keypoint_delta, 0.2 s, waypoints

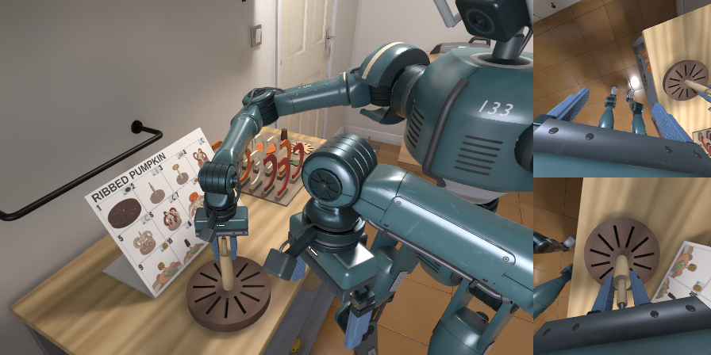R -100 577 571, 0 100 0, -100 0 -4, 27. L 72 393 298, 0 100 0, -49 0 87, 110. Base. Camera 719, 0 54 84, 100 1 0

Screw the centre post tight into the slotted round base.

R500500499515500503486500496 L500500500 B500500500
